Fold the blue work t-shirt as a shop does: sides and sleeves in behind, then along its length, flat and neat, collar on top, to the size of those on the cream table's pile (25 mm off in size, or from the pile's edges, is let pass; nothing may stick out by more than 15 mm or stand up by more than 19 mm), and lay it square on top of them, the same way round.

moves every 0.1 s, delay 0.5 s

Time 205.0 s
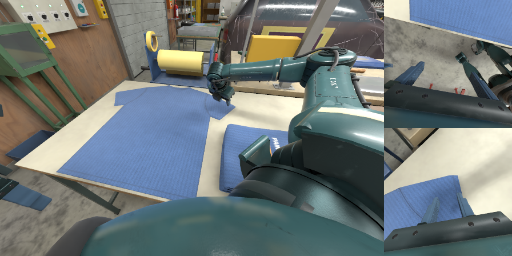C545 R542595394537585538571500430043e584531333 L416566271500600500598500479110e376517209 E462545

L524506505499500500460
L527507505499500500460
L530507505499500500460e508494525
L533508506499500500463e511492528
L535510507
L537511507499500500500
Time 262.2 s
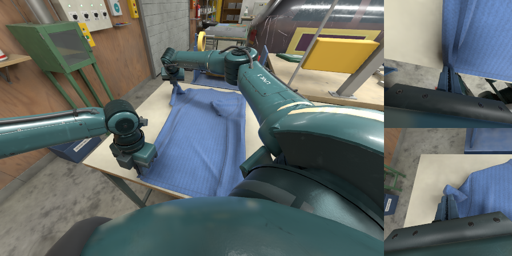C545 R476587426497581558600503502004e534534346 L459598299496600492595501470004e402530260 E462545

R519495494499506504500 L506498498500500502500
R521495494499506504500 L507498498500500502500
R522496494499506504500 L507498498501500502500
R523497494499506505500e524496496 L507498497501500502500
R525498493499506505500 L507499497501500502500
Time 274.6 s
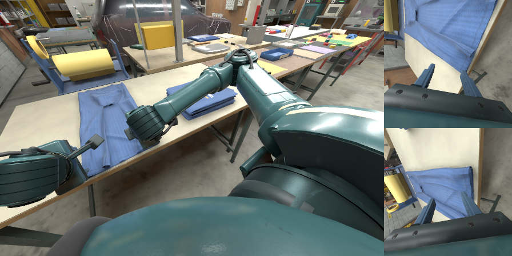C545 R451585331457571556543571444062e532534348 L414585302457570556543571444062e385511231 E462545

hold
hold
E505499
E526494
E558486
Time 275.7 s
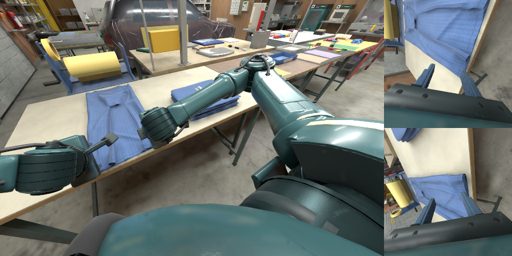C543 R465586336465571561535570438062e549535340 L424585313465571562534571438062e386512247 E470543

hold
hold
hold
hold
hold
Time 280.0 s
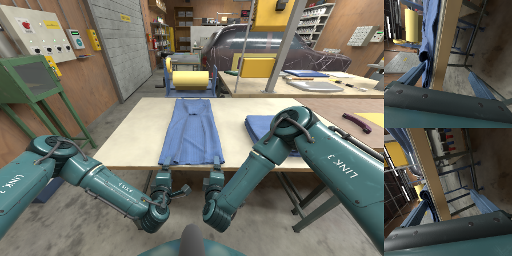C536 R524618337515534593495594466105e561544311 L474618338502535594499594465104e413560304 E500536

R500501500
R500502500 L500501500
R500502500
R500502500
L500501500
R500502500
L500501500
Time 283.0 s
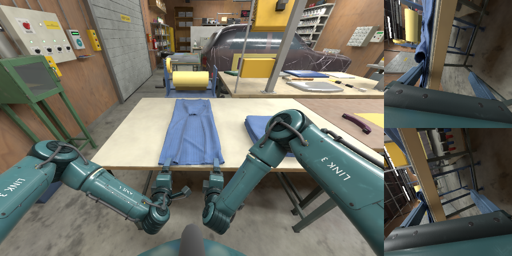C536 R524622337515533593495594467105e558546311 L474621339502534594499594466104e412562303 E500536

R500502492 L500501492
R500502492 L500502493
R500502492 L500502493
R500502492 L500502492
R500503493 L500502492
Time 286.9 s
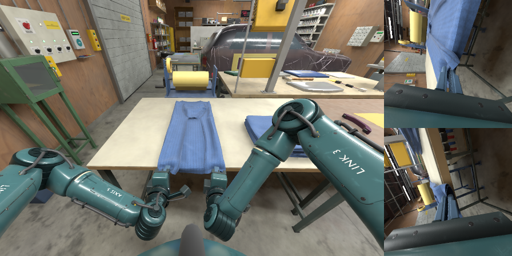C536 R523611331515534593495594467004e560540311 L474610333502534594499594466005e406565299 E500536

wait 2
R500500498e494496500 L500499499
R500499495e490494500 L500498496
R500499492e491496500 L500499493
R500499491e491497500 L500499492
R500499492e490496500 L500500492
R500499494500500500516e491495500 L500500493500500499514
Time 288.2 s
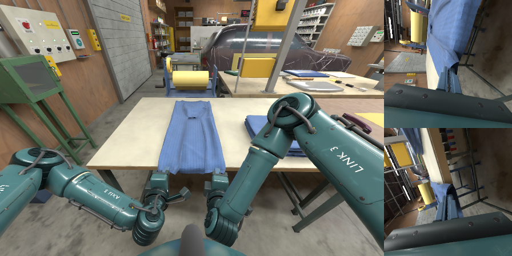C536 R523609328515534593495594467003e555536311 L474608330502534594499594466004e406565299 E500536

R500507497500500500520e490503499 L500507497500500500519
R500507497 L500507497
R500507497500500500519 L500507497500500500520
R500506497 L500506497e498509494
R500507497500500500513 L500507497500500500514e496511492
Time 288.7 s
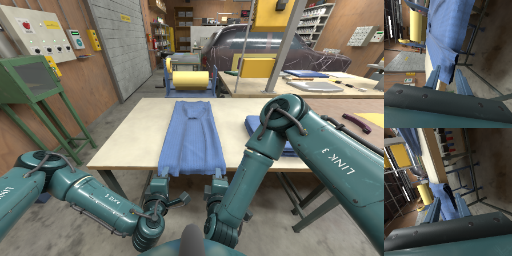C536 R523612326515535593494594466036e551537311 L474610328501534594500594466036e407567299 E500536

R500506498 L499506498
R500504500e503505501 L500504500
R500500507e507499501 L500500507
R500496515 L500497515
R500495523 L500496523
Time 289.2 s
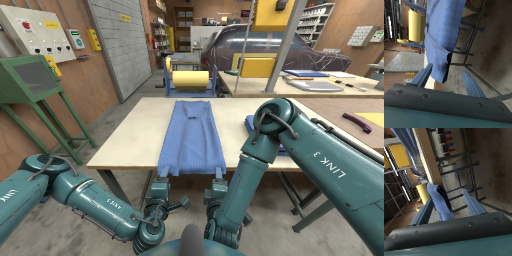C536 R523615324515534593494594466074e548539310 L474614326502534594500594466074e407570298 E500536

R500497526 L501497526
R501498526 L500498526
R501498523 L500498523
R500498517 L500498517
R500498511 L500498511
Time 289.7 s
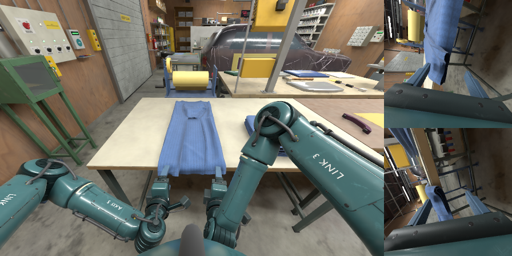C536 R523617327515534593494594466082e549540311 L474616329502534594500594466082e406571297 E500536

R500499506 L500498506e501495503
hold
hold
hold
R500494499500500500497 L500496498500500500497
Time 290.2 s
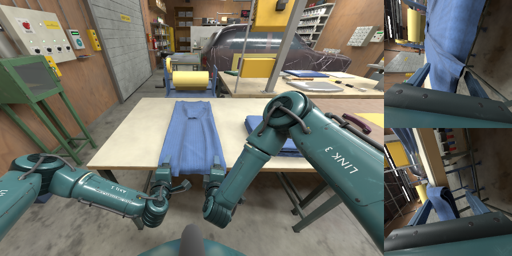C536 R524615339515534593494594466082e553535310 L474614341502534594500594466082e405568298 E500536

R499490497500500500484 L500492495499500500484
R499491491 L500492490
R500494485500500500479 L500495485500500500482
R500495482 L500495482
R500494482500500500479 L500494481500500500478
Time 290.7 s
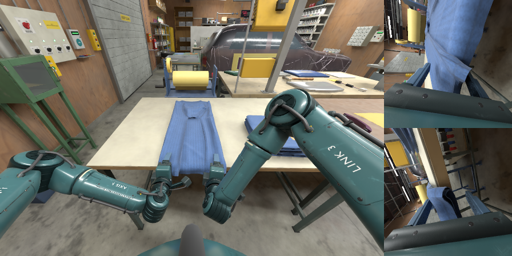C536 R524615340515534593494594466082e554534310 L474613343502534594500594466082e405566298 E500536

R499493483 L500493483
R500493486500500499481 L500493486500500500480
R500494490 L500493490e502497502
R500495494 L500495494
R500497498 L500497498
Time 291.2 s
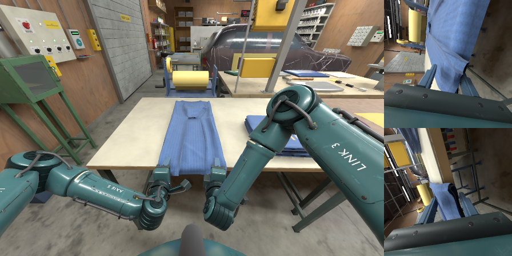C536 R523611335515534593494594466052e554532310 L474610337502535594500594465052e404566298 E500536

R500499499
hold
R500500500
R500500501
R500502504500500501500 L500501502
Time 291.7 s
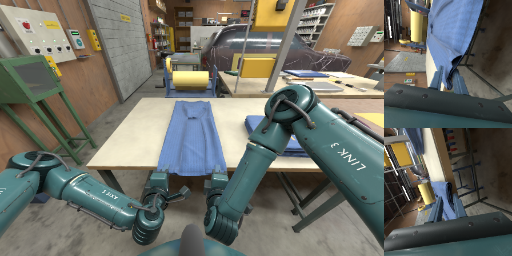C536 R523607328515534593495594466025e553532310 L474607330502535594500594465024e404566298 E500536

R501503507 L500502505501500501500
R501503508 L500502507
R500502507501500500494 L500502506500500500494
L500502503
R500502500500500500492 L500502501500500500492
R500502499 L500502499
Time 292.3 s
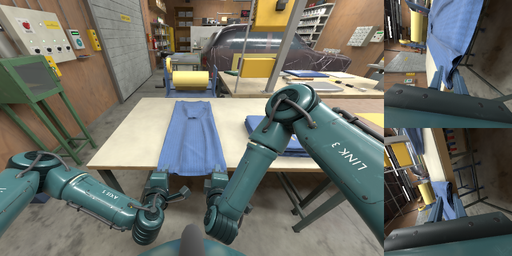C536 R523608329515535593494594466025e553531310 L474607331502534594500594466024e404566298 E500536

R500502499500500500494 L500502499500500500494
R500502499500500500494 L500502499500500500494
R500502499 L500502499
R500502499 L500503499
R500502499 L500503499
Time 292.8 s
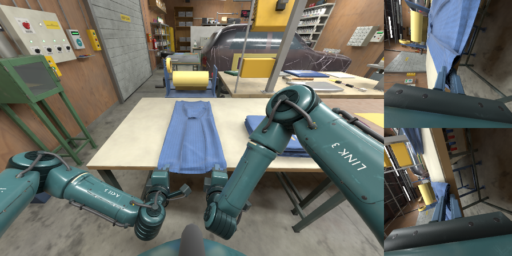C536 R524609331515534593494594467012e553532310 L474608333502534594499594466011e404566298 E500536

R500502499 L500502499500500500490
R500502500499500500490
hold
hold
hold
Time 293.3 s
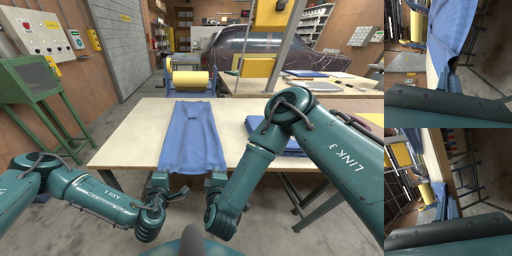C536 R523609331515534593494594467005e553533310 L474609332502534594499594466005e405567298 E500536

R500502500
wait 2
R500499499496499500500 L499498501497500500500
R500496499493499501500 L499495500494500500500
R500494498491499501500 L500493499492500500500
R500492498491499501500 L501492497491500500500
R500490497491499501500 L500490497490500500500
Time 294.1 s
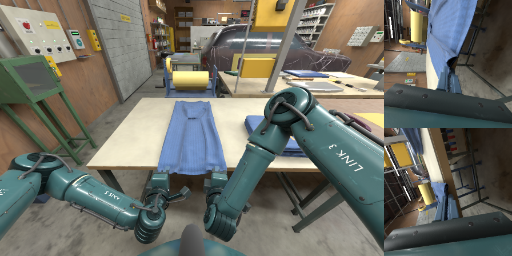C536 R523609331515533593494594467005e553533310 L474609332502534594499594466004e405567298 E500536

R500489497490499502500 L500489497489500500500
R500488497489499502500 L500489497488500500500
R500487496488498501500 L500488496488500500500e496484502
R500486496487498501500 L499487496488500500500e496481502
R500486495487499502500 L500486495487500500500e495484501
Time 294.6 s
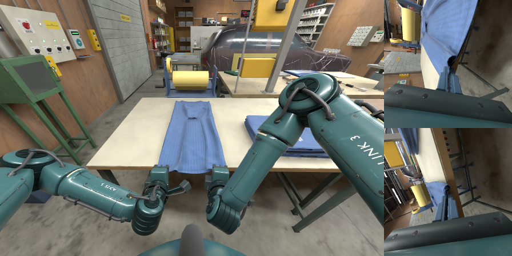C536 R523606330513545588494589455004e558526309 L474606331502545589499589455004e403564298 E500536

R500485495487499502500 L500485494486500500500e497486500
R500484494487498501500 L500484493486500501500e498483502
R500482493486498501500 L500483493487500501500
R500481492486498501500e520479481 L500481493486500500500
R500480491486499501500e518480481 L499480492486500500500
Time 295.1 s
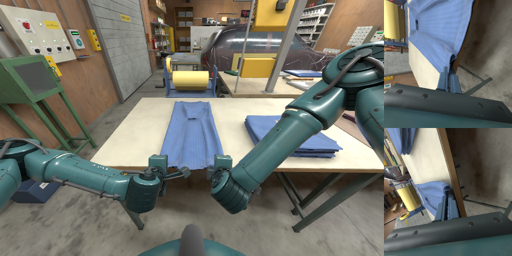C536 R523600328509564577493577437004e569514305 L474599329502563578499578437004e400556298 E500536

R500480491486499501500e517485482 L499480491486500500500
R500480490486498501500 L500480490486500501500
R500479490486498501500 L500479489486499501500
R500479489487499501500 L500478489486499500500
R500479489487499501500 L500478489487500500500
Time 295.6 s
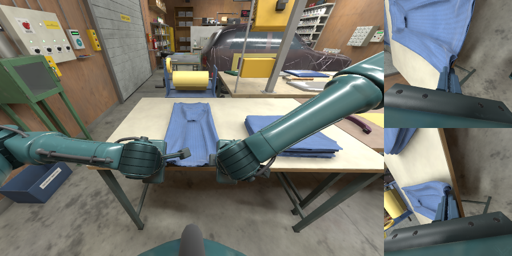C536 R523590324506581559493559420004e581503295 L474590325502580559498559420004e399548299 E500536

R500478488488499500500 L500478488488501500500
R500478488489499500500 L500478488489500500500e503481500
R500479488490498500500 L499479488490500500500e501474497
R500479488490499500500 L499479489491500501500e500472496
R500480489490499500500 L500480489491500501500e501478497
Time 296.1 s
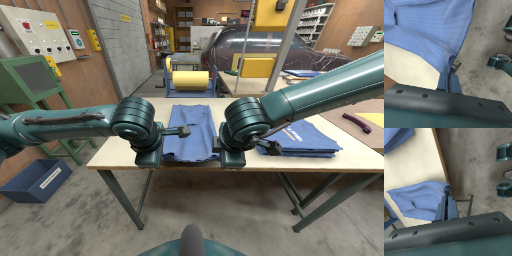C536 R523579319502592538494538408004e589497287 L474578320501593538499538407004e400540300 E500536

R500481489491499500500 L500481489491500500500e503484498
R500482490492499500500 L500482490491500500500e502487498
R500482490492499500500 L500482491492500500500e502485497
R500484491492500500500 L499483491493500500500e501483495
R500486492493500500500 L499485492493500500500e501486496
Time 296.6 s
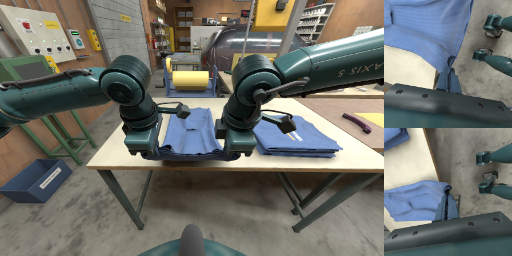C536 R523567312501598520496520402004e594496283 L474567314500598520498520402004e400529299 E500536

R500487493494499500500 L500487493494500500500e502489497
R500488494495499501500 L500489493495500501500e502491498
R500493496 L500493496e502494499
R500498498498500500500 L500498498498500500500e500497499
L500500500e499500500
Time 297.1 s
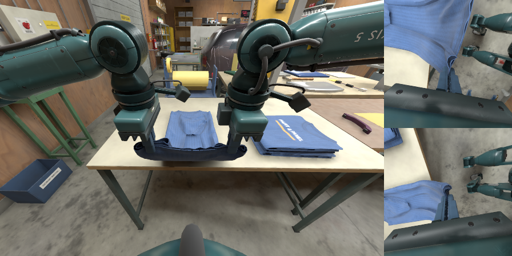C536 R523557307500600505498505400004e595495281 L474557308501600506498506400004e401520297 E500536

hold
hold
hold
hold
hold
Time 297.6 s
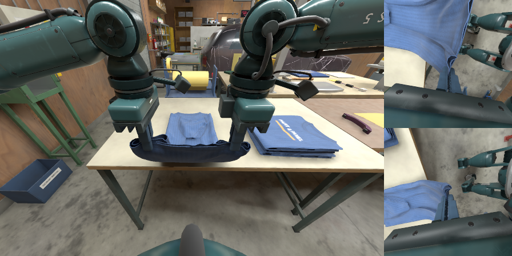C536 R523553305500600499499499400004e595494281 L474553306500600499498499400004e402516296 E500536

B501500500
B507500500
B518500500
R500500502500500500500 B531500500
B543501500
B552501501
B559501501
B563501500
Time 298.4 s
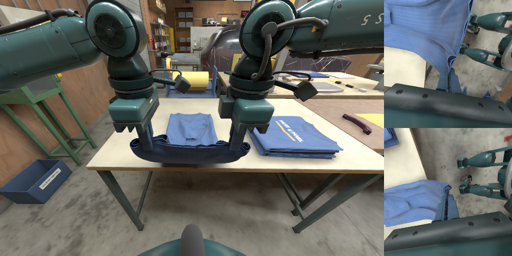C536 R523554305500600499499499400004e595495281 L474553306500600500498500400004e402517296 E500536

R501501500 B564501500
B562500500
R500500499 B558500500
B552501500
B541501501
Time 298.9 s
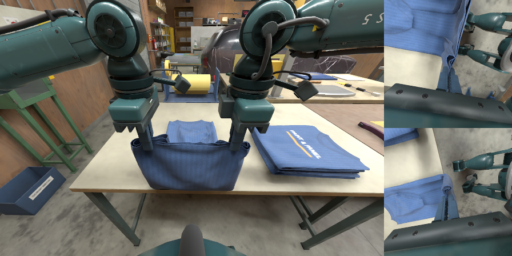C536 R523554305500600499499499400004e595494278 L474553306500600499498499400004e402517293 E500536

B529500501
B517500500
hold
hold
hold
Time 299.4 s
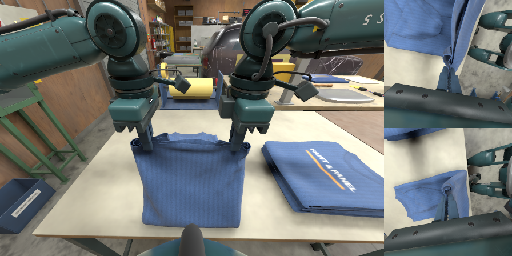C536 R523554305500600499499499400004e595494278 L474553306500600499498499400004e402517293 E500536

hold
hold
hold
hold
hold
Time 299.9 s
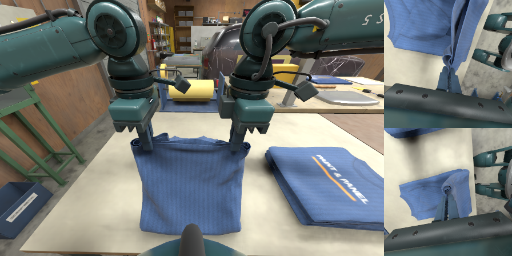C536 R523554305500600499499499400004e595495281 L474553306500600499498499400004e402517296 E500536

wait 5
R500500504 L500500504
R500499508501501500500 L500500508501500500500
R500499511 L500500511
R500499512 L500500511
R500500513 L500500512
R500500514 L500500514
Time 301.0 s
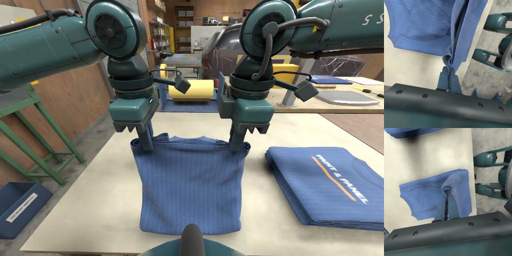C536 R523554305500600499499499400004e595494281 L474553306500600499498499400004e402517296 E500536

R500500515 L500500515e503495500
R500501516 L500501516e503490498
R500502517 L500502517e503494499
R500502518 L500503518
R500504519 L500505519
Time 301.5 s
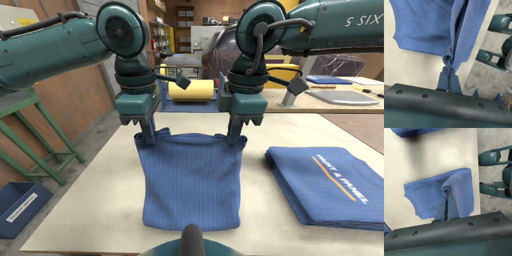C536 R523553311500600500498500400004e594495283 L474553311500600500498500400004e403517297 E500536

R500506520 L500506520500499500500
R500508520 L500508520
R500510521e492504508 L500510521
R500512522 L500513522
R500513522500499500500 L500514522
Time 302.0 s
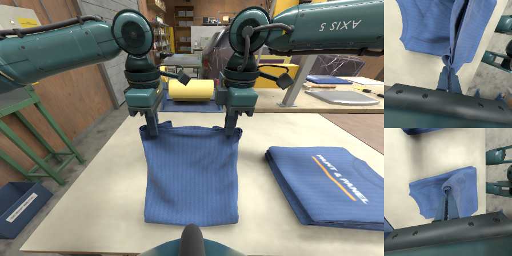C536 R523554320500600500498500400004e591497286 L474554321500600500498500400004e405515297 E500536

R500516523 L500516522
R499517522 L500517522
R499518522 L500518522
R500518521 L500519521e507506505
R501519520 L500519520
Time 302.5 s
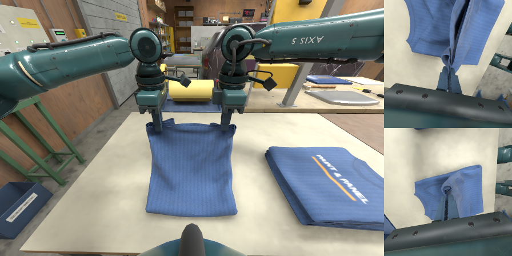C536 R523559332500600500498500400004e588500290 L474559333500600500498500400004e408519300 E500536

R500519519 L500519519
R500519519 L500519518
R500518517 L500519517
R500518515 L500518515
R500518514 L500517514
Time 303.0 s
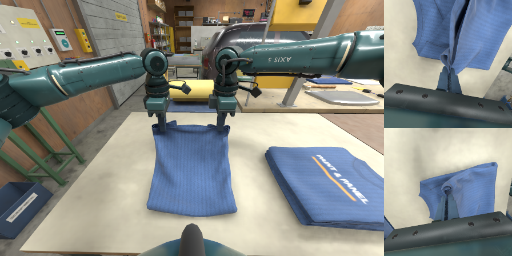C536 R523569343500600500499500400004e583506296 L474569344500600500499500400004e412524303 E500536

R500517514 L500516514
R500516513 L500516513
R500515512 L500515511
R500514510 L500514510
R499512509 L500513510
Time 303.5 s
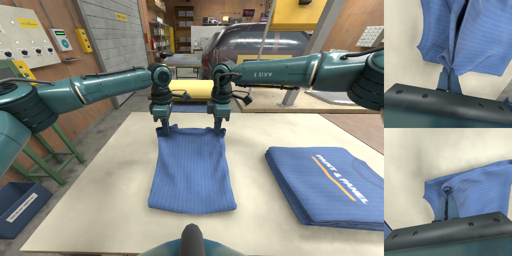C536 R523579352500600500499500400004e579513301 L474579353500600500499500400004e416529306 E500536

R499512508 L500512509500499500500
R500511508 L500511507
R500509507 L500509506
R500505504 L500505504
hold
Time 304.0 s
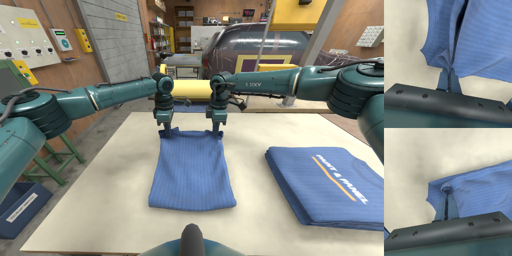C536 R523587359500600500499500400004e575519305 L474587360500600500499500400004e419534308 E500536

L500500500
hold
hold
hold
hold
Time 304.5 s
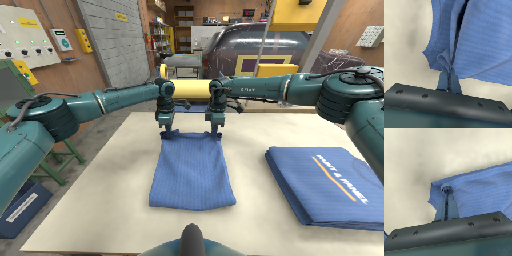C536 R523592362500600500499500400004e573523306 L474592363500600500499500400004e422536309 E500536

hold
R500504503499499500500 L500504503
R500508506 L500508507499500500500
R500512509 L500512510
R500513510 L500513510
R500515510 L500514511
R500516510 L501515511
R500516508 L500515510
R500515507 L500515508
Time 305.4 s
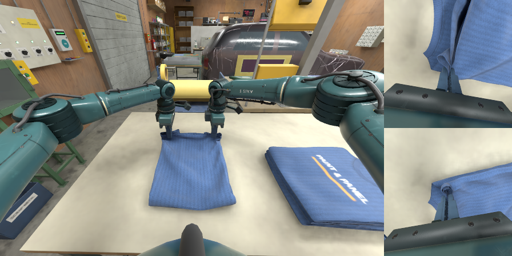C536 R523594364500600499499499400004e572524307 L474594365500600499499499400004e423537309 E500536

R501513506 L500513506
R500511504 L500510505
R500506502 L500506503
R500503501
hold
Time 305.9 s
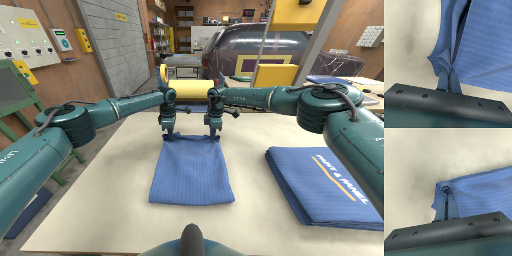C536 R523602368500600499500499400004e567530309 L474602371500600499499499400004e429542311 E500536

L500501500
hold
R500501500500500500510 L500501501500501500510
R500501502500500499508 L500501503500501500508
R501501504500501499511 L500501505500500500512
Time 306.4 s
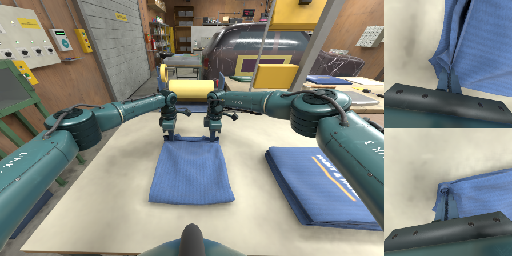C536 R523605370500600500500500400005e566533310 L474605372500600500499500400004e432544311 E500536

R500501506 L501500506
R500500507500500500518 L501500506500500500515
R500499507 L500499507
R500498507500500500510 L500499507501500500509
R500497506 L500497507
R500496505500500500509 L501495506500500500509
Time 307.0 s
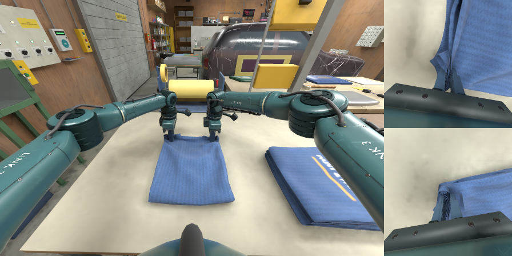C536 R524606371501600500499500400013e564534310 L474605373500600500499500400016e433545311 E500536

R500492504 L500491504
R500489501 L500489501
R499485496 L499486496
R500484492 L500485492
R500487488e514483496 L500487488
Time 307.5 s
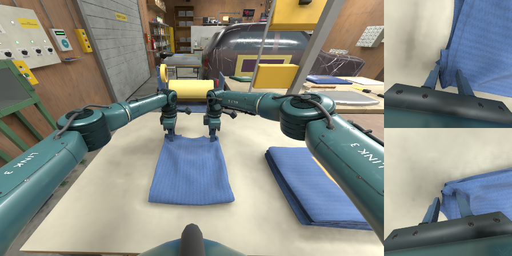C536 R524605374501600500499500400040e560536310 L474605377500600500499500400039e438545312 E500536

R500491486e515484495 L500491486
R500495491 L499495490
hold
R500500500 L500500500
hold
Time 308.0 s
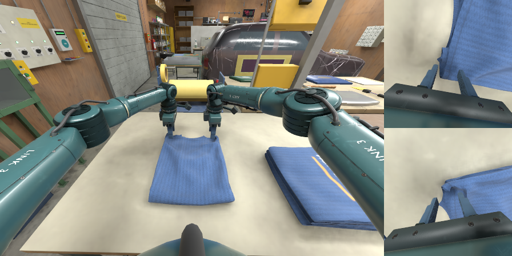C536 R524599374501600500499500400048e562532310 L474599376500600500499500400048e437542312 E500536

R500501499500500500497 L500501500500500500497
R499505499498500501500 L501505498498500500500
R499510498496500501500 L502510497496500500500
R499514498495500500500 L502514497495500499500
R499516498496499500500 L502516497495500500500
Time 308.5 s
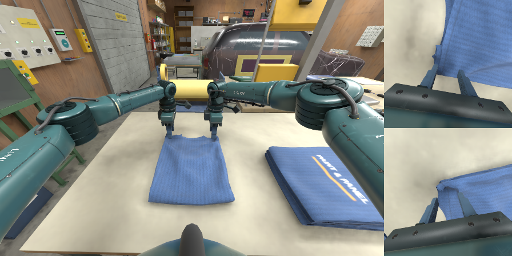C536 R523596370501600500499500400048e565528309 L474596372500600500499500400048e431540311 E500536

R498516498497499500500 L501515498496500500500e509505500
R499514499498500500500 L501514498
R500510500 L500510499
R500507500 L500507500
R500504500 L500503500
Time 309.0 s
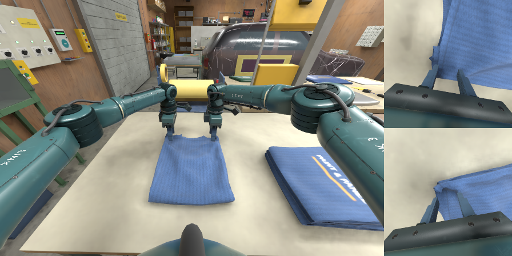C536 R523599369500600496499496400045e564531310 L474599371500600496499496400045e433543311 E500536

L500502500
hold
hold
hold
R500501500 L500502500
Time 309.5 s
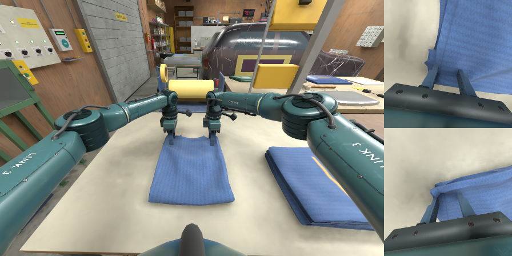C536 R523607369500600492499492400045e561536310 L475606371500600492499492400045e436545311 E500536

R500502500
R500504500 L500503500
R500504500
R500504500
R500504500 L499503500
hold
L500504500
